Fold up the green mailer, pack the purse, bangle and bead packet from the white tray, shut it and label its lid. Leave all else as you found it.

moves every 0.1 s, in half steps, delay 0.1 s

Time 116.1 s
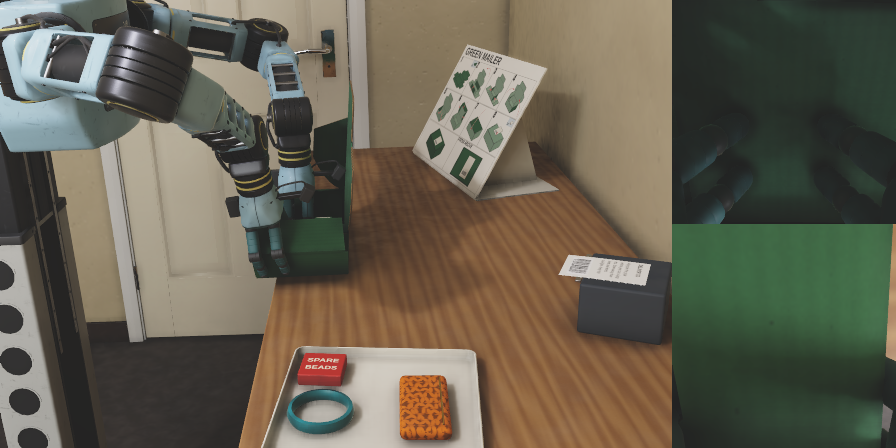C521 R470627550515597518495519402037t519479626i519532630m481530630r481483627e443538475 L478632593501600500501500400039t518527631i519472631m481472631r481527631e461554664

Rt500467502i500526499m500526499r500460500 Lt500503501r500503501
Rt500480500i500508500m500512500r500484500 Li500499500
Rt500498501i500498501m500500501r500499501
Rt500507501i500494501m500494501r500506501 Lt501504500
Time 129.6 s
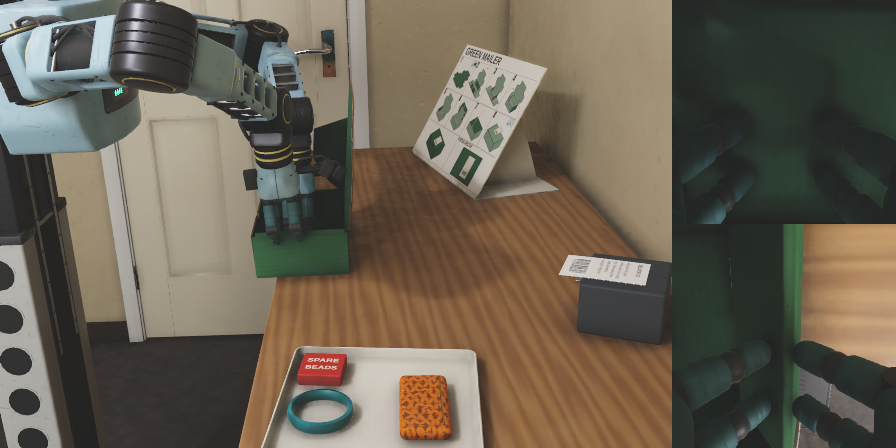C521 R475616551506598518501518402011t518485627i519512625m481512626r481484628e446531479 L478632592500600500501500400040t519529631i519472631m481473631r481528631e461555664

R505494471514500511500i500499500m500497499r500501500
R502514481t500498501i500503502m500501501r500498501 Lt500501500
R502522492t500495502i500506504m500506504r500495502 Lm500496501r500498500
R500522500t500495502
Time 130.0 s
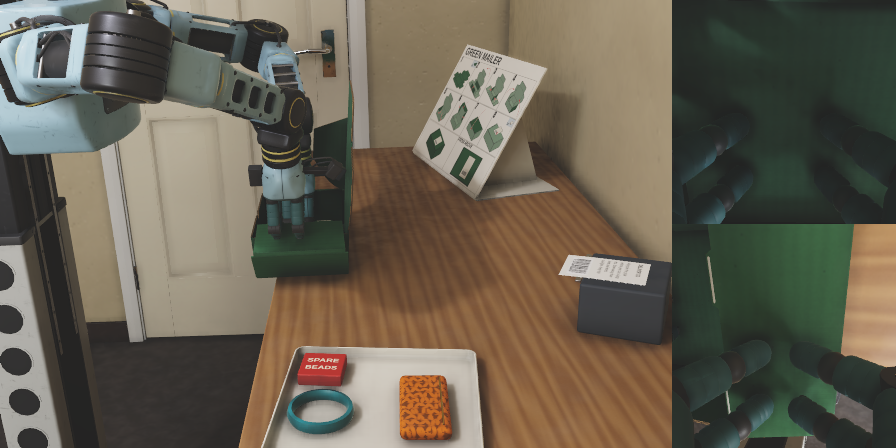C521 R476614547499596526500526404011t518485628i519512625m481511625r481485628e440532472 L478632592500600500501500400040t519528631i519472631m481472631r481527631e461555664

R499520502t500496502
hold
Rt500499501i500503502m500503502
Ri500504502m500504502 Lm500495501
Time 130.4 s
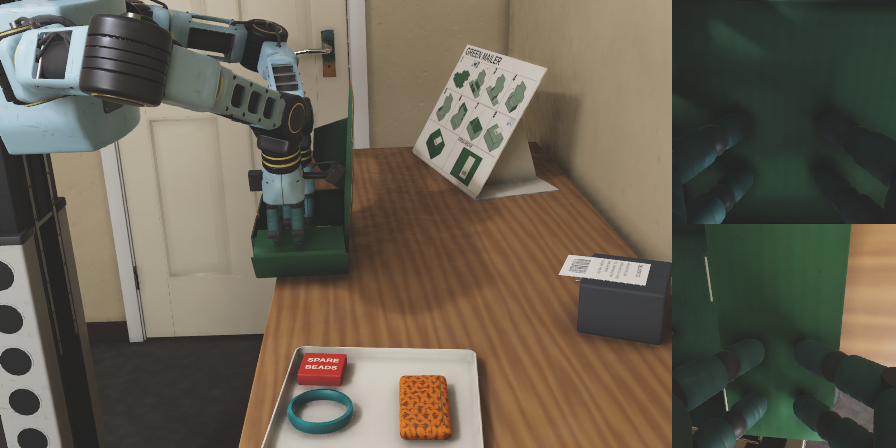C521 R476616546500596527500527404016t518481629i519514627m481513627r481481629e440533472 L478632592500600500501500400040t519529631i519472631m481473631r481528631e461555663

Ri500505503m500505503 Lt500500501
Rm500506503
Ri500506503
R500520504m500507503e508500506 Lr500499500
R500524504i500507503
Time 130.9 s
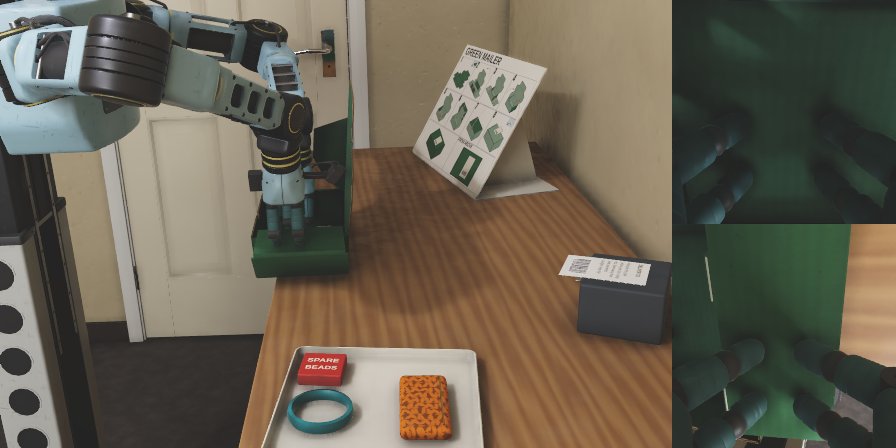C521 R476616546500596527500527404016t518481629i519514627m481513627r481481629e440533472 L478632592501600500501500400040t519528631i519472631m481472631r481527631e461555663

Rm500508503 Lt499500500r500499500
Ri500508504 Lr500499501
Rm500509504
Ri500509504m500510504
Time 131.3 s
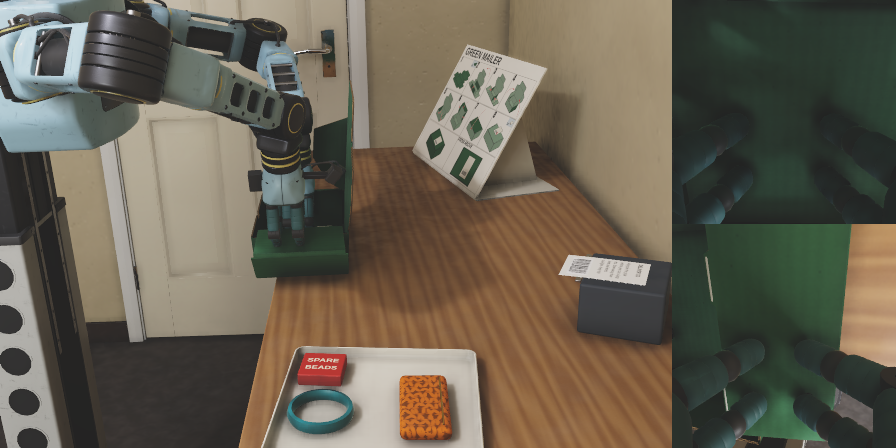C521 R476616546500596527500527404016t518481629i519514627m481513627r481481629e440533472 L478632592501600500501500400040t518528631i519472631m481472631r481527631e461554663

Ri500510504r500500501 Lr500500501
Rt500498501m500511504 Lm500494501
Ri500511504
R501530503m500512505r500499501 Lt500500501m500494502
R499534502
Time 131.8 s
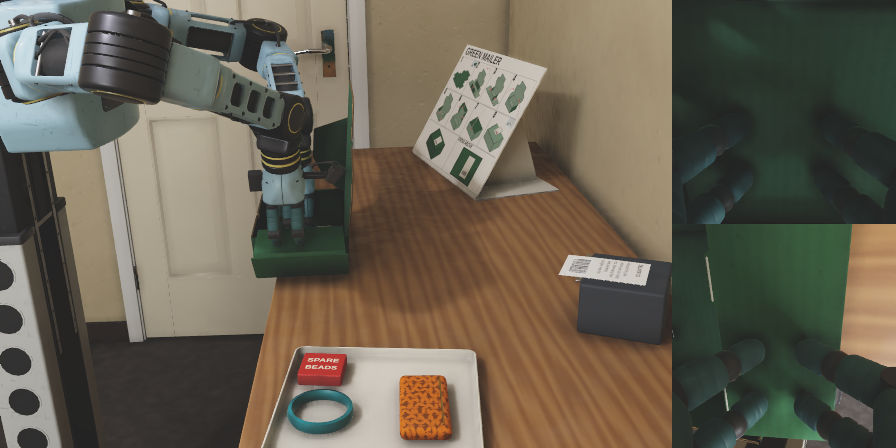C521 R476616546500596527500527404016t518482629i519514627m481514627r481482629e440533472 L478632592500600500501500400040t518528631i519472631m481472631r481527631e461554663

Ri500512505m500513505
Lr500500501
Ri500513505m500514505
Lt501499500
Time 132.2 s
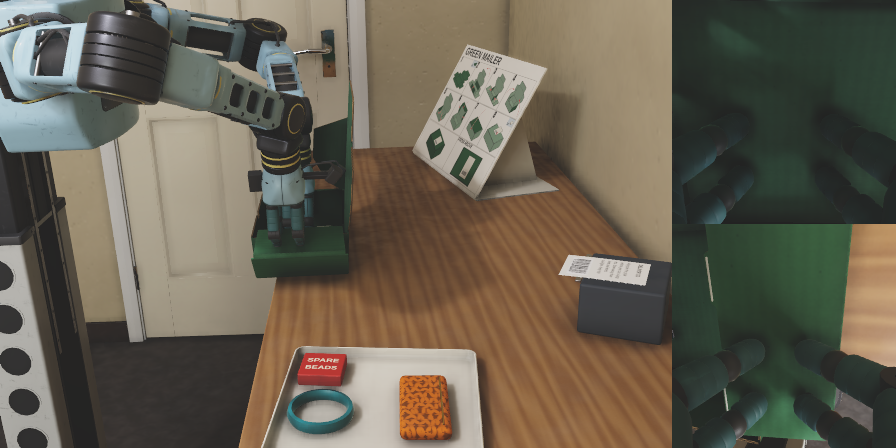C521 R476616546500596527500527404016t518482629i519514627m481514627r481482629e440533472 L478632592501600500501500400041t518529631i519472631m481473631r481528631e461554663

Ri500514505m500515505 Lm500493501
R500530504t500492502i500521505m500522505r500493502
R500520504t500489502i500525505m500526505r500490502
R500510504t500487503i500529506m500530506r500488503
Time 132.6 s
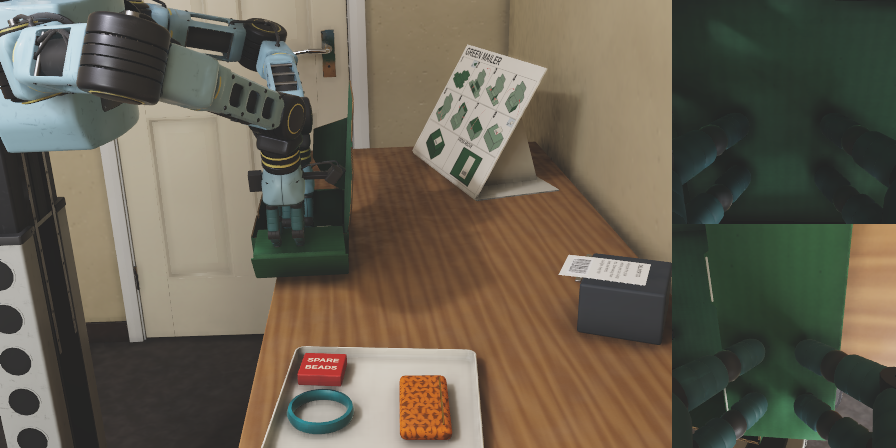C521 R476616546500596527500527404017t518481629i519514627m481514627r481481629e440533472 L478632592500600500501500400040t519529631i519472631m481470631r481528631e461554663

R500498504t501487503i500530505m500531505r500487503
R498492499502498501500t501489502i500525502m500525502r500489502 Lt500499500r500501501
R496488485516498494500t500492501i500516500 Lm500497501
R495486469532498489500t500509498i500485498m500487498r500512498 Lm500498501
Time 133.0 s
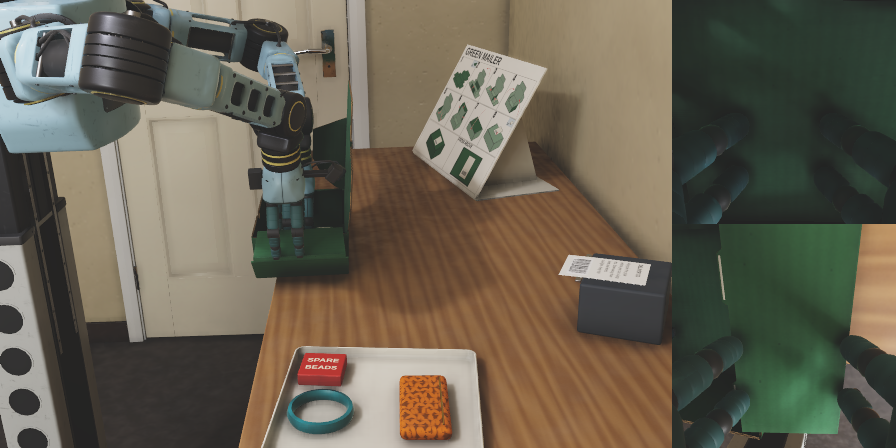C521 R476615546499596527500527404056t519468632i519541633m481543633r481470632e440533472 L478632592500600500501500400040t519528631i519472631m481470631r481527631e461554663

R491494464548498488500t499525493i500458490m500461491r500533489
R491502469554496489500t500534486i500444477m500445479r500546476 Lm500498501
R493510477558496490500t500527486i500452473m500452475r500538476
R494514484558496490500t500483505i500517505m500514504r500477507 Lt499498500m500499501r500502501
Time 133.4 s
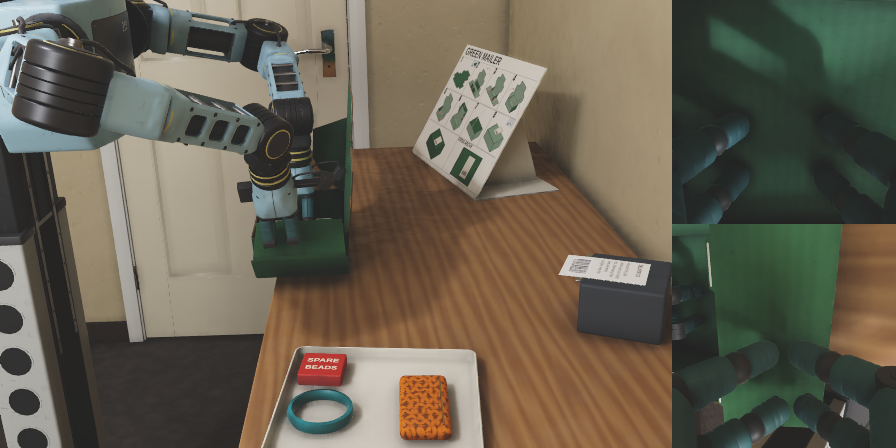C521 R474613541505584553505553415000t519493624i519504623m481509625r481499621e425538461 L478632592500600500501500400040t519528631i519472631m481470631r481527631e461554663

R489520495554496489500 Lm500500501
R486522506544496488500
R487514523528498489500t500493502m500510503
R492506539m500509503r500495501 Lm500501500
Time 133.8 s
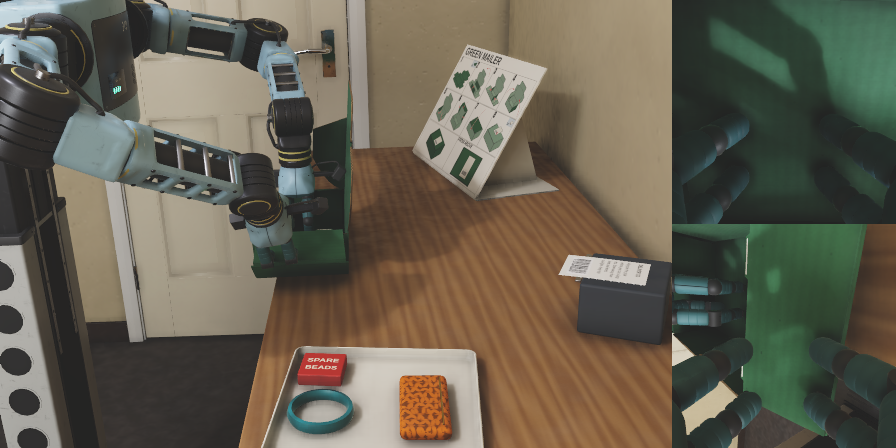C521 R473616540509564577511576436034t519474631i519524630m481519628r481476630e415544457 L478632592500600501501501400040t518528631i519472631m481470632r481527631e461554663

R494502553m500512504
R497502561i500504501m500514505 Lm500502500r500503501
R496504563500498500500m500517505e540498515 Lm500503500
R497508561496500500500i500506502m500520506 Lm500504500r500504501
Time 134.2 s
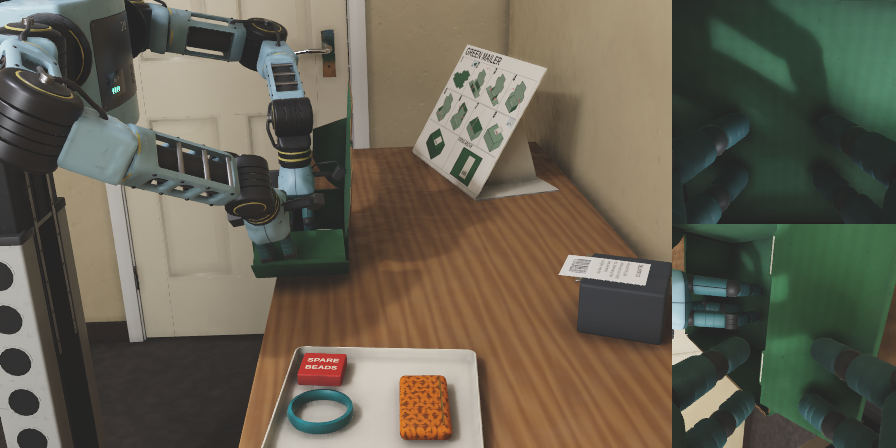C521 R472614545510562578513577438034t519473631i519523629m481516627r481473631e416545458 L478632592500600501501501400039t518527631i519472631m481469631r481527631e461554663

R496516554480502499500i500508503m500523506 Lt500500501
R498526546467504499500i500510503m500527507e560470527 Lm500505500
R500534538457506501500i500513504m500531507e565474536
R505542531453506501500i500517504m500536507e570484539 Lm500505500r500505501
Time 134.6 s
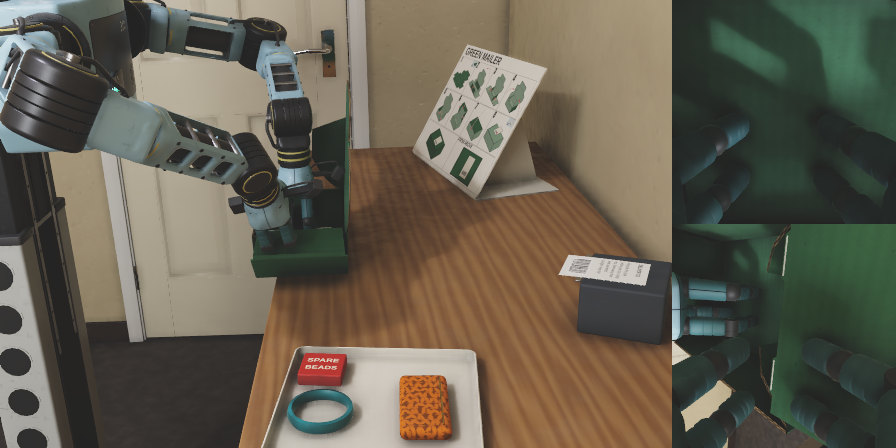C521 R472614551512572569512568428028t519473631i519517628m481510626r481473631e423541460 L478632593501600501501501400038t518527631i519472631m481471631r481527631e461554664

R509548522453508501500i500521505m500542507e573488547 Lt500502500
R506504501500500500500i500525505m500547507e497504496 L506504501500500500500
R507500499513498500500i500529506m500550507e481508489
Ri500530505m500551505
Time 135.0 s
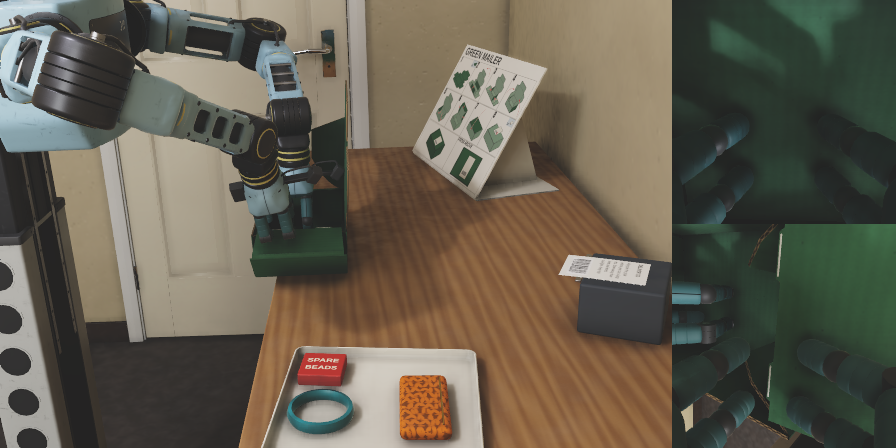C521 R472614553511581557510556418029t519473631i519518629m481512626r481473631e430537464 L478632593500600500501500400039t518528631i519472631m481474631r481528631e461554664

Ri500526503m500548502 Lr500503501
R504520502i500523502m500545501 Lm500499500
Rm500543500
Ri500518501m500541500 Lr500502501
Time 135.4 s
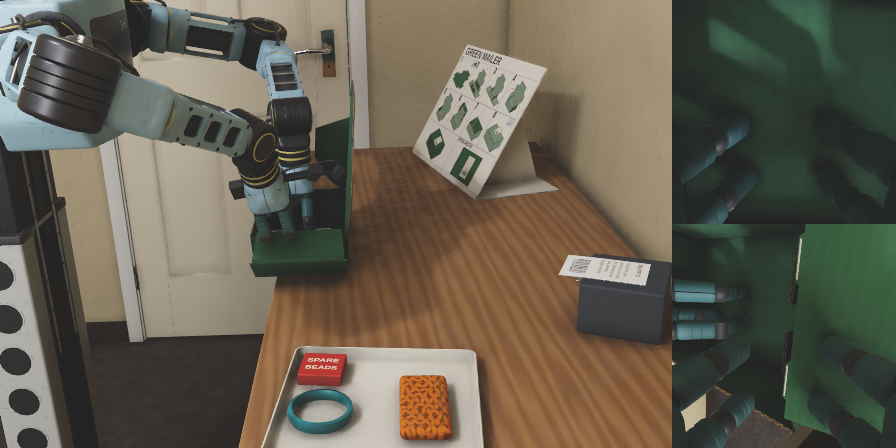C521 R472612552512580559510558419042t519473631i519530632m481523629r481473631e427537462 L478632593501600500501500400040t518528631i519472631m481474631r481529631e461554663

Lm500499500
Ri500512500 Lm500498500
Ri500505500m500531500
R507518512504500497500i500491499m500520499 Lm500499500
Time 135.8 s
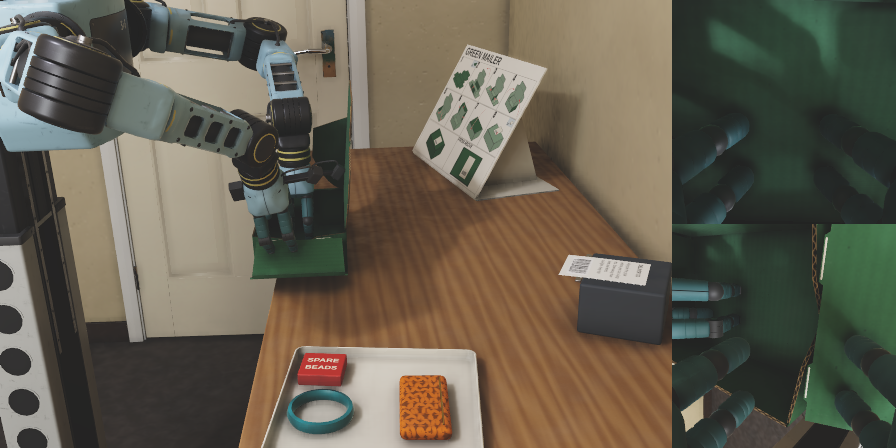C521 R472613551511581558509557419055t519473631i519543633m481540631r481473631e427537462 L478632593501600500501500400040t518528631i519472631m481473631r481527631e461554663

Ri500485499m500502501 L501504503r500504501
Ri500485498m500491502
Rm500484503
R497500501m500479502
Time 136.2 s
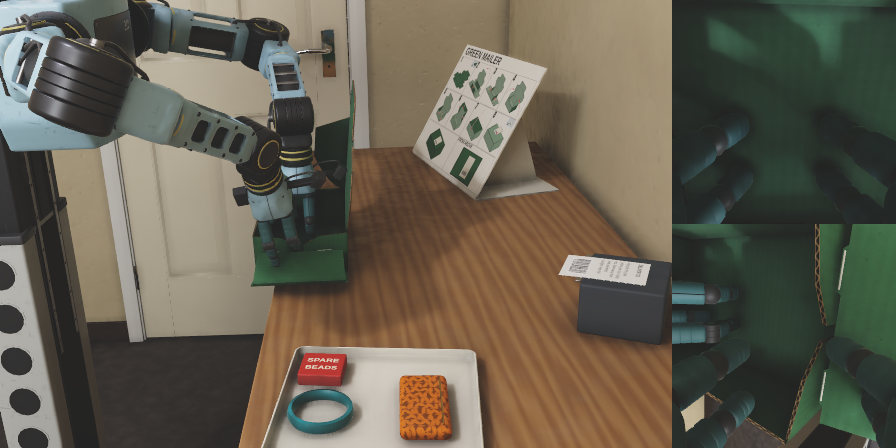C521 R473615553512580559510558419042t519473631i519531632m481555631r481473631e428538463 L479632593501600500501500400040t518528631i519472631m481472631r481529631e461554664

Rm500478501
Rm500480499 Lr500503500
Ri500499500m500484498
Rm500488498
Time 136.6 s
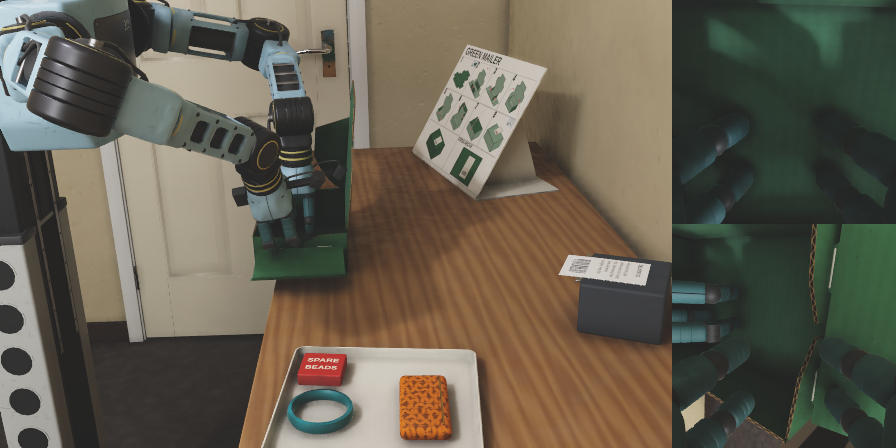C521 R473615553512580559510559420039t519473631i519528631m481531632r481473631e428538463 L479632593501600500501500400040t518528631i519472631m481472631r481529631e461554664

Rm500492498
Lr500502500
Rm500498499 Lm500499500
Rm500501500 Lr500501501
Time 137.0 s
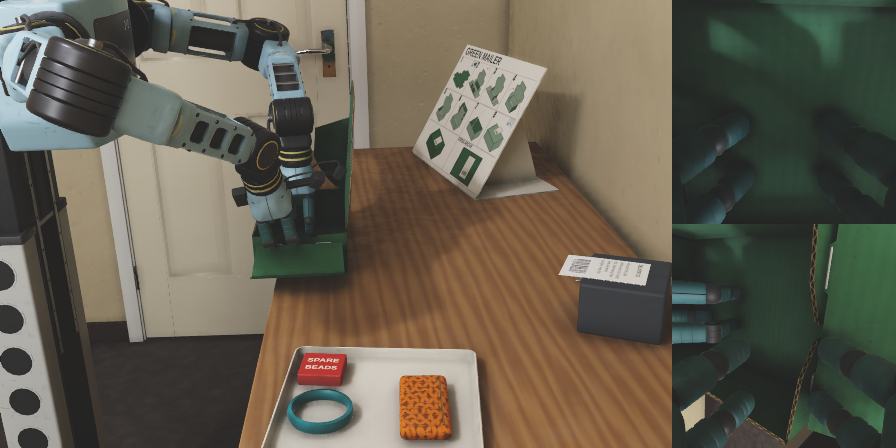C521 R473615553512580559510559420038t519473631i519527631m481522630r481473631e428538463 L479632593501600500501500400040t518528631i519472631m481473631r481529631e461554663

Rm500502500
Rm500503500 Lm500498500
Rm500504501 Lm500499500
Rm500505501 Lr500500501
Rm500505501
Rm500505501
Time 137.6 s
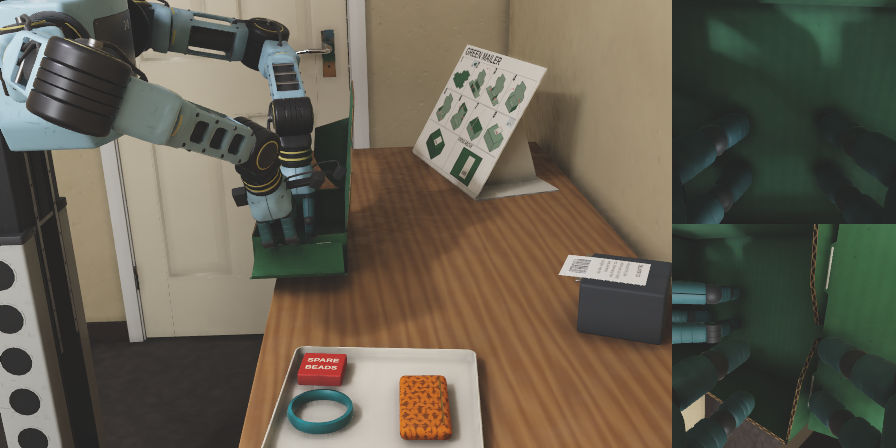C521 R473615553512580559510559420038t519473631i519527631m481524630r481473631e428538463 L479632593501600500501500400040t518528631i519472631m481472631r481529631e461554664

Rm500505501
hold
Rm500504501
hold
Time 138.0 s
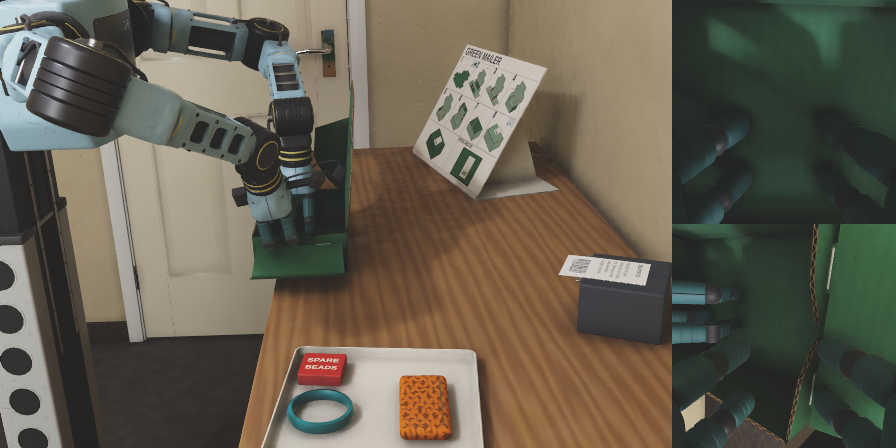C521 R473615553512580559510559420038t519473631i519527631m481527631r481473631e428538463 L479632593501600500501500400040t518528631i519472631m481472631r481529631e461554664

hold
R497488496499500502500t500496500i500504500m500506500r500496500 L496512505502502501500r500499500
R495476491496502503500m500507500 L495518506501502503500
R495464488496504505500m500506500 L495522506501502503500
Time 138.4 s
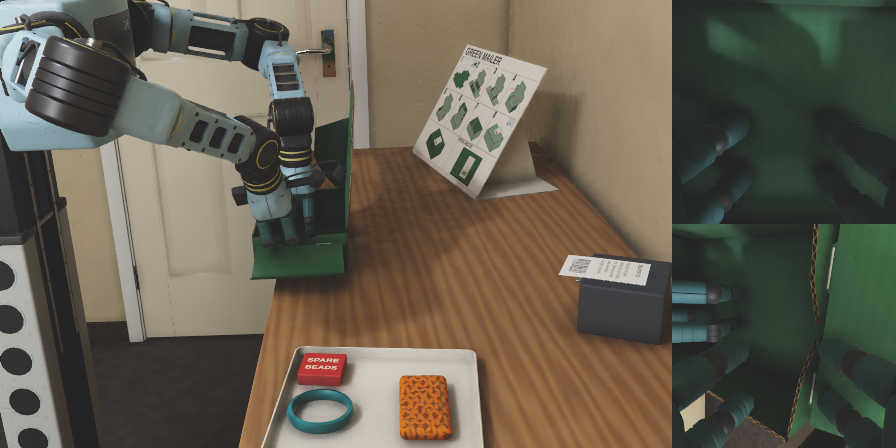C521 R473615552512580559510559420040t519472631i519528631m481529631r481472631e428538463 L479632593501600500501500400040t518528631i519472631m481472631r481529631e461554664

R494460486m500504500 L495524506
R494452484500500504500m500501500 L495526506
R496450476502500505500m500498500 Lm500500501
R500458460509498504500m500497500
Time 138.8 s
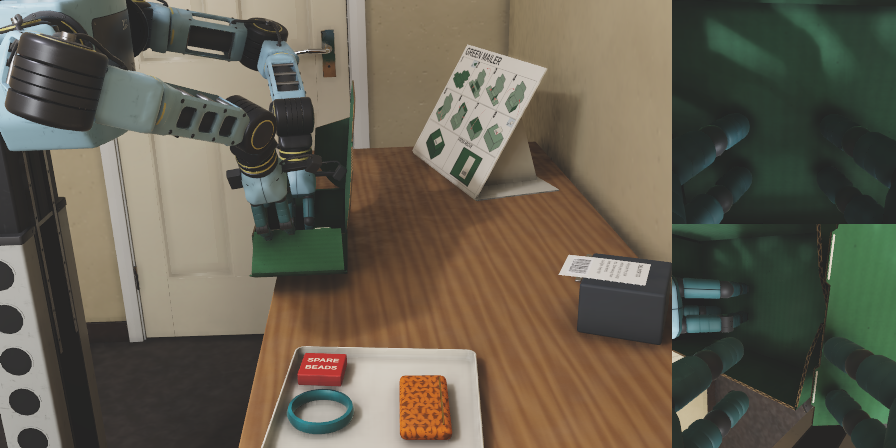C521 R472606549511581558507558419046t519469631i519531631m481534631r481469631e423536461 L479632593500600499500499400040t518528631i519472630m481472630r481529631e461554664

R499474444514498503500 Li500499501
R501492429520498501500 Lt500499501r500498501
R501508425522498500500 Li500499502m500500502
R506524429526496497500
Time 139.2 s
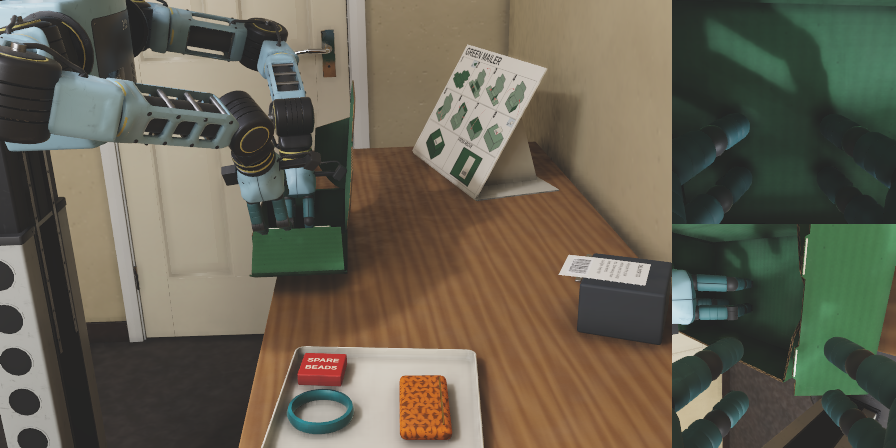C521 R471602540509576564507564423046t519469631i519531631m481532631r481469631e412538456 L479632593500600499500499400040t518528631i519472630m481472630r481529631e461554664

R505538440530496497500 Lr500497501
R505552458532494498500
R506558474532496498500
R505542489521498497500 Lr500497500
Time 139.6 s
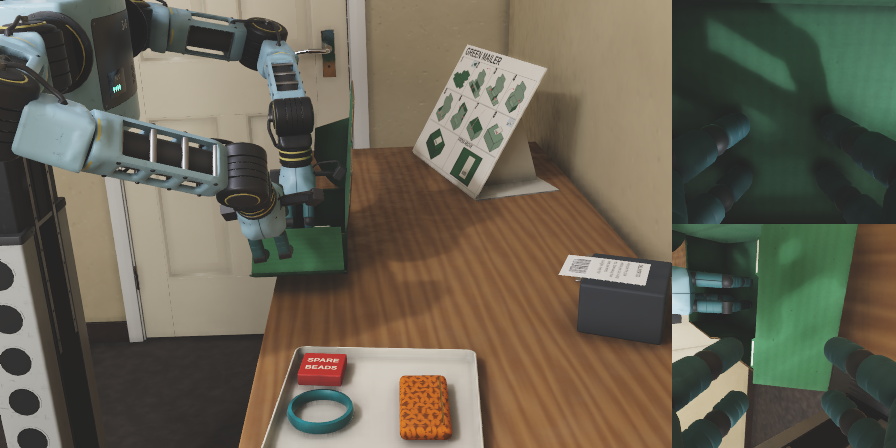C521 R472607529508563577510576436046t519469631i519531631m481532631r481469631e406541455 L479632593500600500500500400040t518528631i519472631m481472631r481529631e461554664

hold
hold
hold
R501500503500500500500
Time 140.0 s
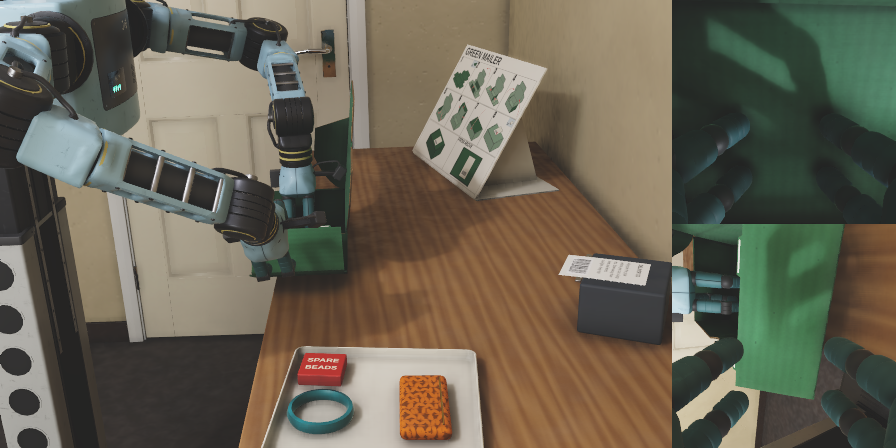C521 R472613527508555583511582444046t519469631i519531631m481532631r481469631e408543456 L479632593500600500500500400040t518528631i519472631m481472631r481529631e461554664

Lt500499500r500496500
Li500498501
R500502504 L495526506
R500518509505500504500 L495524506
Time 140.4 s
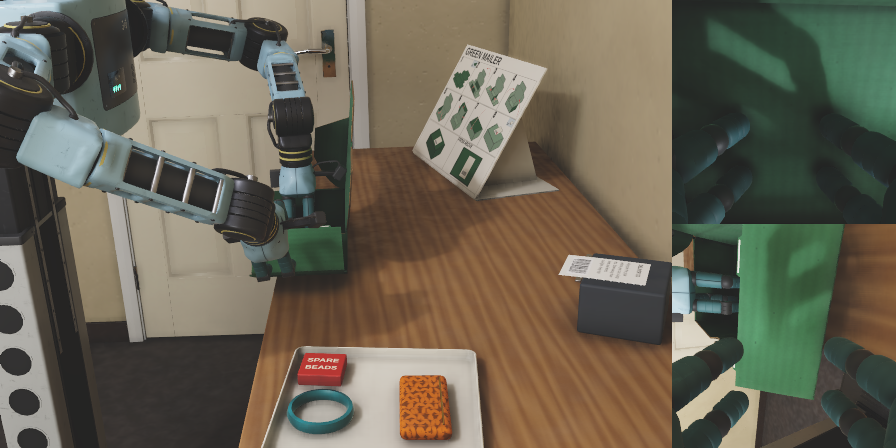C521 R472613527508555583511582444046t519469631i519531631m481532631r481469631e408543456 L479632593500600500500500400040t518528631i519472631m481472631r481529631e461554664

R501536516511498510500 L495520506
R499550520514498513500e550518516
R499550524516498512500 Lt501499500
R498538528512500508500 Lt501499499i500498500
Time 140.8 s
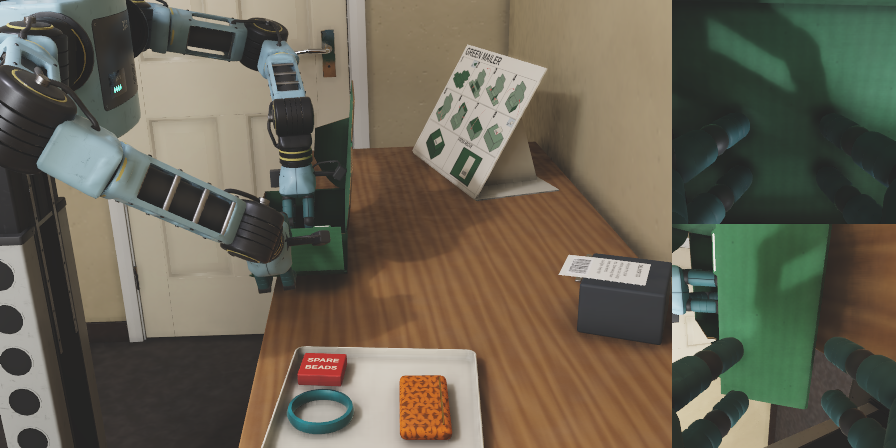C521 R472619530504550586507586450046t519469631i519531631m481532631r481469631e413545457 L479632593500600500500500400040t519528631i519472631m481472631r481529631e461554664

R497526534509500504500 Lr500495499
R499514535
R499506535502500501500 Lt499500500
R499500533 Lt499501501r500495500
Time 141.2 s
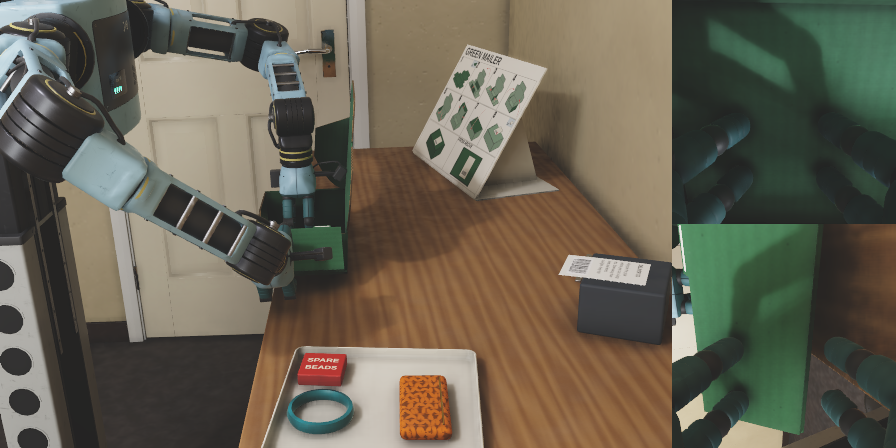C521 R472623535503545589505589455046t519469631i519531631m481532631r481469631e419548459 L479632593500600501500501400039t519527630i519473631m481472631r481529631e461554664

R498496532 Li500497501
R498486528500500496500
R497480525499500493500 Lr500495500
R499474524495500491500 Lm500499501
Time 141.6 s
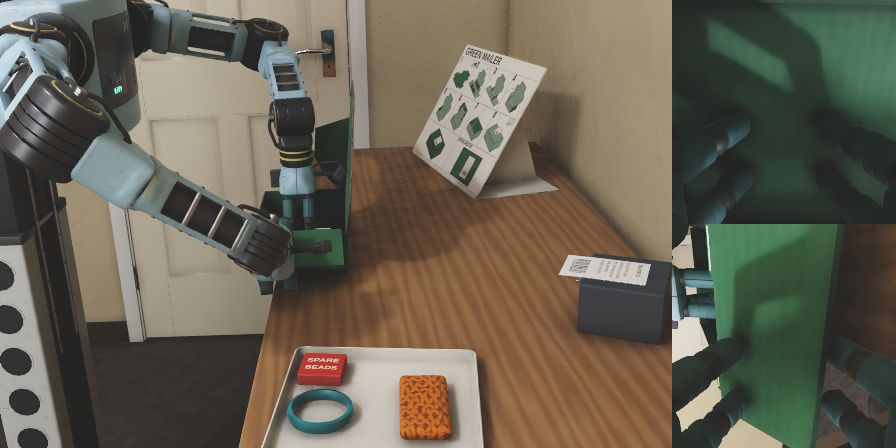C521 R472623540503545589505589455046t519469631i519531631m481532631r481469631e421549460 L479632593500600500500500400039t519527631i519472631m481472631r481528631e461554664

R499474524492502494500 Lt499502501
R500480518
R500490509496500498500i500499500
R500498504i500498500 Li500497501
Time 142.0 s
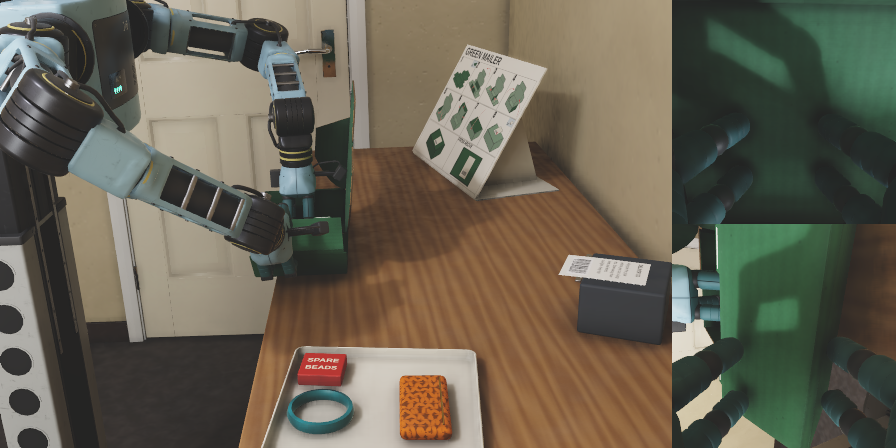C521 R472618544506548587508587451047t519469631i519532631m481532631r481469631e419547459 L479632593500600500500500400039t518527631i519472631m481472631r481527631e461554664

hold
Lt500502501
Ri500498500 Lt500502501r500497500
Lt500503500m500499500
Ri500497500 Li500496501
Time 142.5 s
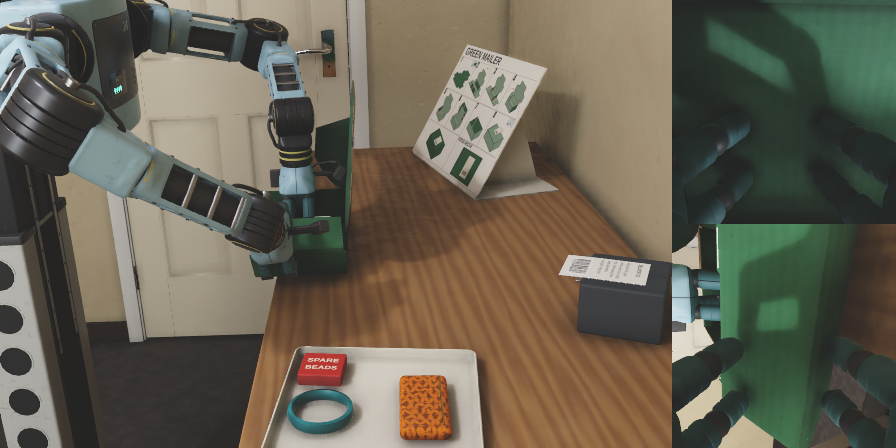C521 R472618544505548587509587451047t519469631i519532631m481532631r481469631e420547459 L479632593500600500500500400039t518527631i519472631m481472631r481527631e461554664

R500500504 Lr500498500
hold
Li500496501m500498501
Lr500499500
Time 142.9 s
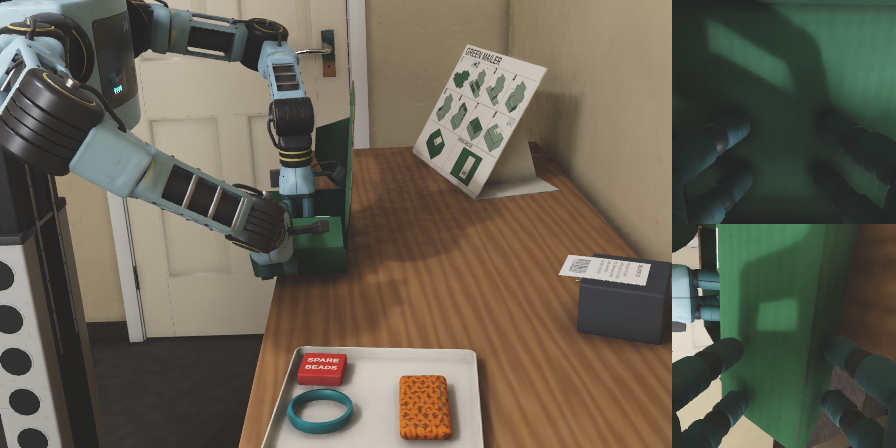C521 R472618544505548587509587451046t519469631i519531631m481532631r481469631e420547459 L479632593500600500500500400040t518528631i519472631m481472631r481527631e461554664

hold
hold
R498492517487502496500i500499500
R498484532473504491500 Lr500500501
R497480543466504488500
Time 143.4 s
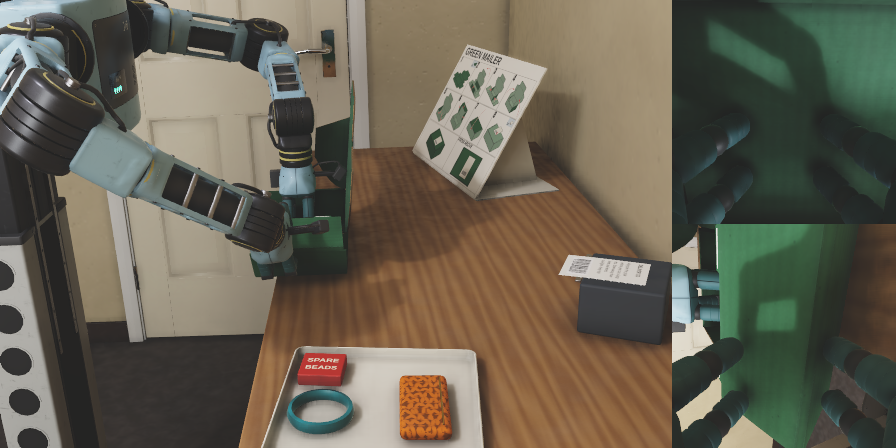C521 R472618544506550586509586450045t519469631i519530631m481532631r481469631e420546459 L479632593500600500500500400040t518528631i519472631m481472631r481527631e461554664

R497482547463504489500e536452513 Lt500501501
R499488548463506493500i500499500e555440529 Lr500501501
R501494547462506497500e577422548 Li500495501
R504506538459508498500e591404573 Lt501501501
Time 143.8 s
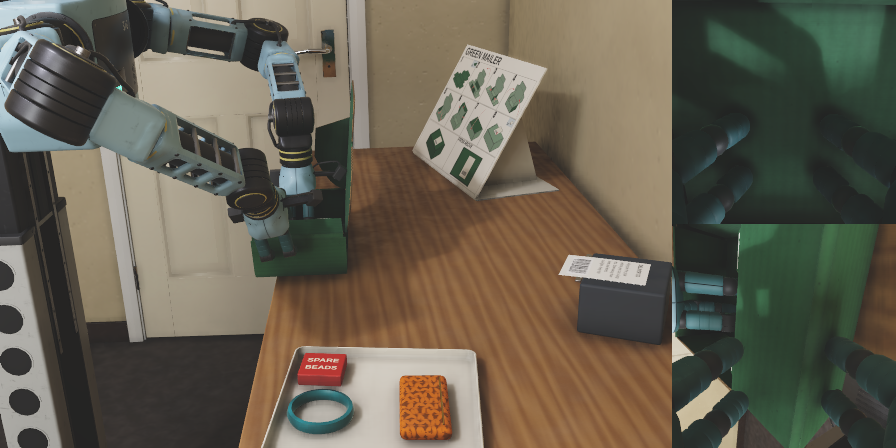C521 R472616552511567573512572432047t519469631i519532631m481532631r481469631e425538462 L479632593500600500500500400040t518528631i519472631m481472631r481527631e461554664

R507518526455508500500e590410588
R509526518454508502500m500499500e573446578 Lr500502501
R511530514456508503500e557488561
R510522512469506500500i500498500e536510535 Lr500502500
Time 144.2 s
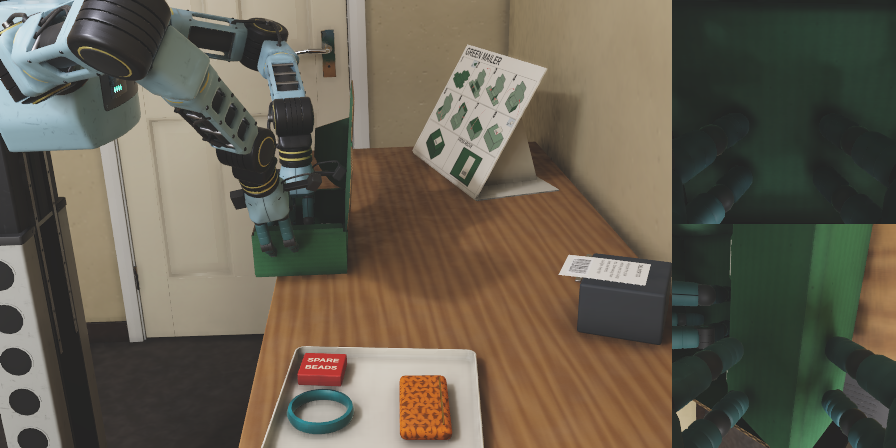C521 R472619556514584553509552415047t519469631i519532631m481532631r481469631e440523474 L478632593500600500499500400040t519528631i519472631m481472631r481527631e461554664

R507512508 Lr500503500
hold
Ri500497500 Lt500501500
Rm500498500
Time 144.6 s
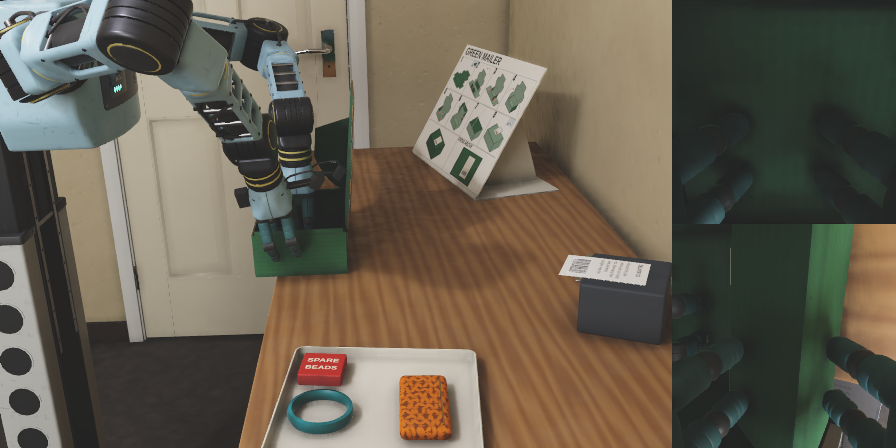C521 R474621557515590541506540409047t519469631i519532631m481532631r481469631e445524479 L478632593500600500499500400040t519528631i519472631m481472631r481528631e461554664

R503504504499502502500t500506500i500499500m500499500 Li500496501
R504510502492502503500t500512500e509512509
R505516503485502504500t500512500e515520514 Lm500497501r500502501
R504520502476504504500t500501499i500494499m500494499r500505499e520526519
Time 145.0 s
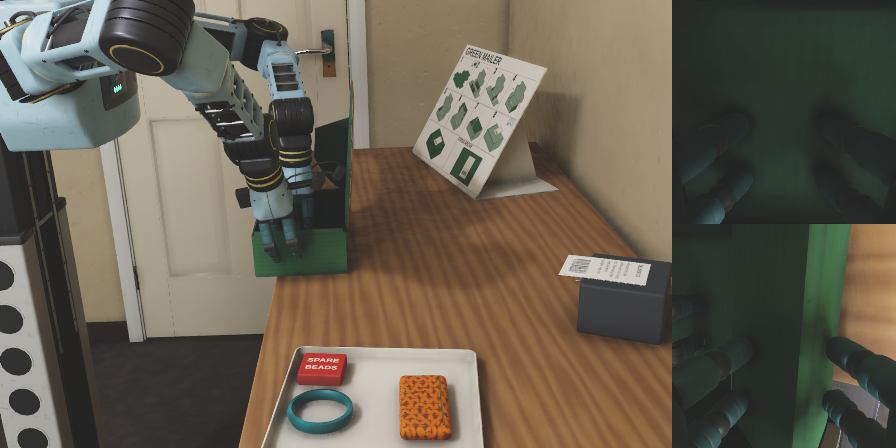C521 R474622557514591538506538408039t519477631i519532631m481532631r481469631e445524479 L478632593500600500499500400041t519528631i519472631m481472631r481528631e461554664

R504520502470504501500t500499499i500489498m500489498r500509499e525524526
R502518501467504499500t500502498i500485497m500486497r500513498e528526534
R501516503467504499500t500506498m500489498r500511498e530520539
R501514503466506501500t500506499i500490498m500490498r500510498e531516546
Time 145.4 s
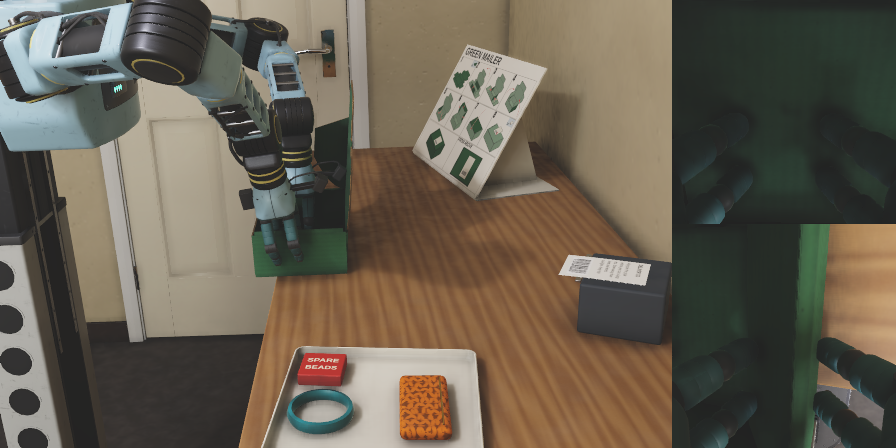C521 R475625556514597521503521402029t519479630i519524630m481524630r481477630e449528483 L478632593500600500499500400041t519528631i519472631m481472631r481528631e461554664

R501512503466506501500t500504499i500491498m500491498r500508498
R501510503469504500500t500503499i500491498m500491498r500507498 Lt499501501
R499508502471504499500t500503499i500491498m500491498r500506498
R499506502478504500500t500503499i500491497m500491497r500506498 Li500497501
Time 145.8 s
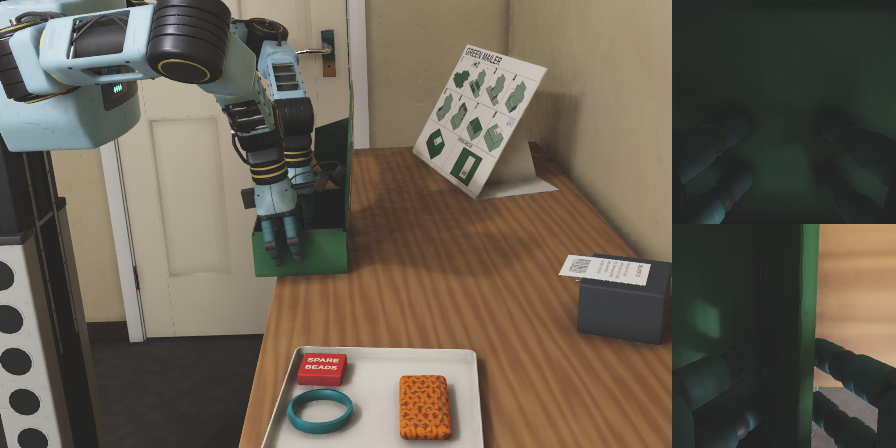C521 R475627555514599501500501400018t519484628i519519629m481519629r481484628e455530492 L478632593500600500499500400040t519528631i519472631m481472631r481528631e461554664

R501506503484502501500t500503499i500491497m500491497r500506498
R500504504491502500500t500507499i500487496m500487496r500510497
R500502504496500500500t500507499i500486496m500486496r500510497
Ri500486495m500486495r500510496 Lr500501501
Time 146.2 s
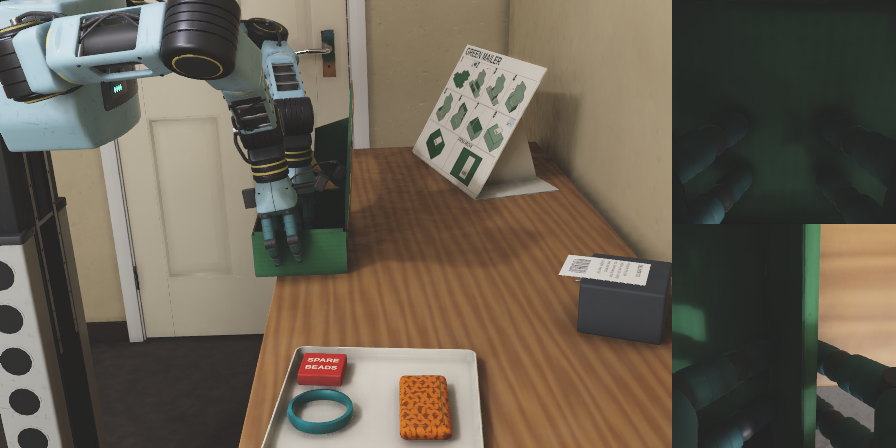C521 R475628554514599492498492400012t519488627i519516628m481516628r481488627e457529498 L478632593500600500500500400040t518528631i519472631m481472631r481528631e461554664

R499502506t500505498i500485494m500485494r500510496
R501500503500500500500t500506497i500484493m500485493r500511495 L501500503500500500500
Ri500483493m500484493r500512495
Rt500507497m500484493r500513494 Li500498501
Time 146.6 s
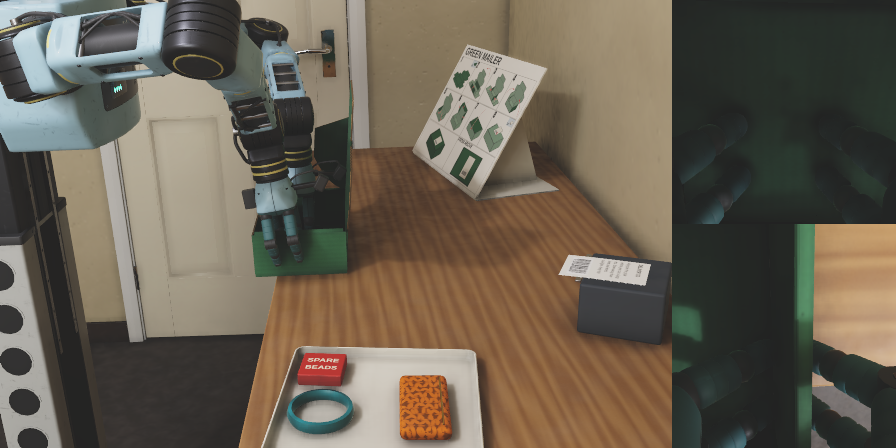C521 R475628554514599491498491400007t519490628i519513628m481513627r481490627e457529498 L479632593500600500500500400042t518528631i519470632m481470631r481528631e461554664

Rt500508496r500515493 L497502501t500501500
Rt500509495i500484492m500485493r500516491 Lt501501500i500501500m500501500
Rt500510495i500483492m500484493r500517491 Lt501500500r500501500
R496500500t500511495i500482491m500483492r500518490 L496506500i500502500m500502500
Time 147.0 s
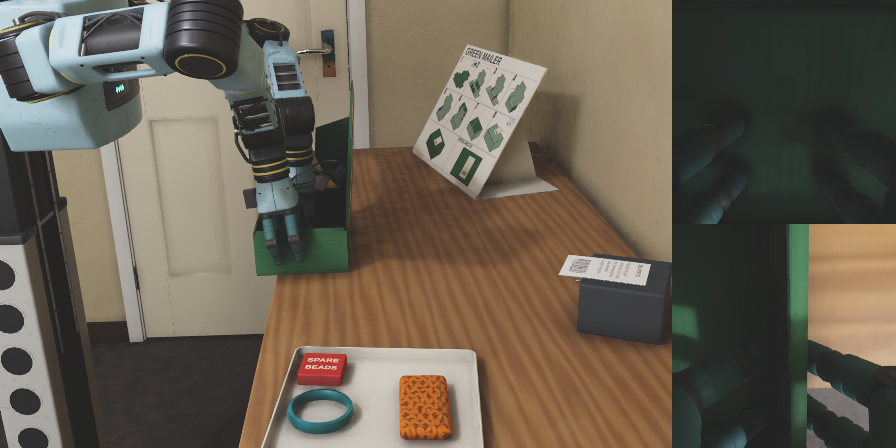C521 R475628554514599491498491400005t519490627i519512627m481511627r481490627e457529498 L479632593500600500500500400044t518529632i519469632m481469632r481528632e461554664

R496500500t500510495i500484492m500484492r500517491 L493518501m500502500
R494500499t500508496i500487494m500487494r500514493 L491524500t500499499i500503499m500503499
Rt500506497i500489496m500490496r500512494 L491526500
Ri500491497m500491497r500511495 L493524501499500502500i500504500m500504500r500501500
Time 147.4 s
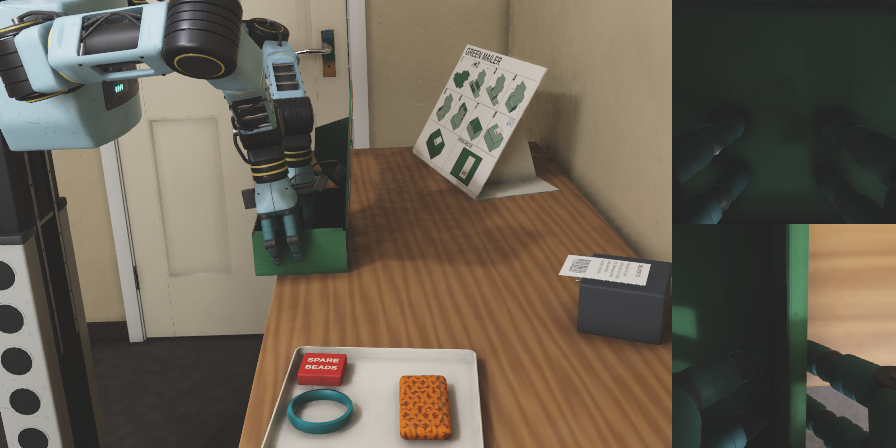C521 R475628554514599491498491400005t519490627i519511627m481511627r481490627e457529498 L478632593501600500500500400044t519529631i519469631m481469631r481528631e461554664

Rt500505498m500492497r500510495 L493524501i500505500
Ri500492496m500492497 Lt500498500m500505500
Rt500504498i500492497m500493497r500509496 Li500505500
R498500499502500501500t500509496i500486493m500486494r500516492 Li500506500m500505500
R498500495508500502500t500515492i500478488m500478488r500524486 Lm500506500r500500501
R497498492515498501500i500477487r500524485 Li500507500
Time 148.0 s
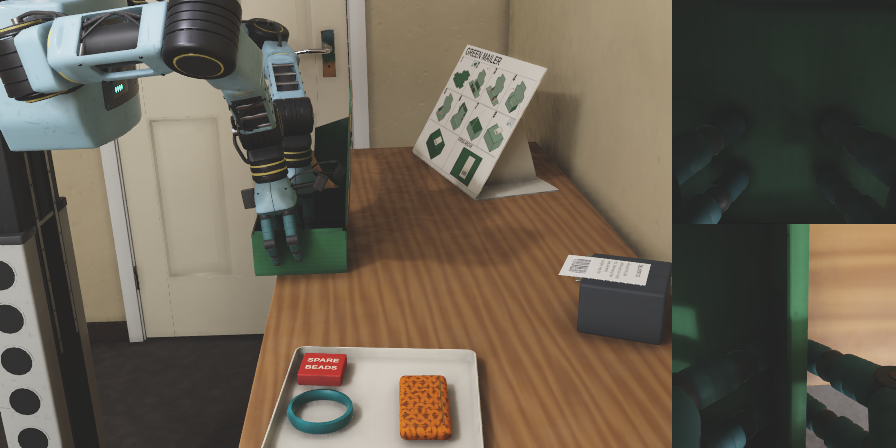C521 R475628554514599491498491400006t519490628i519512628m481511628r481489627e457529497 L478632593500600500500500400044t519529631i519469631m481470631r481529631e461554664

R497496492520498501500 Lt499497500m500507500
R497494492521496499500i500479489e474512443 Li500508500
R498492490522496500500i500480489r500524485
R498490490522496500500t500515492m500481489e468518442 Lt500497500i500508500m500507500r500499501
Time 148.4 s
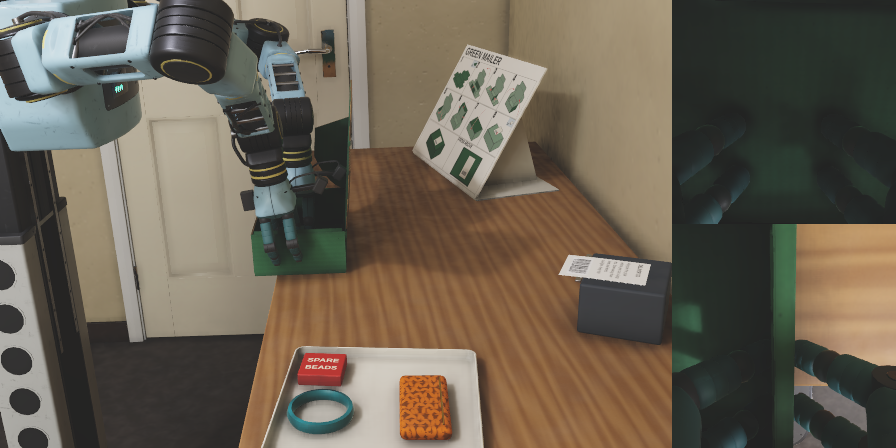C521 R474628554514599500499500400003t519490627i519510627m481509627r481490627e454530491 L478632593500600500499500400043t518529631i519470631m481470631r481529631e461554664

R499488493520498501500r500525484e471512450
R502486496518498500500 Lt500499501m500503501r500498501
R503486499513498500500 Li500501501m500501501
Li500500501m500500501r500497501
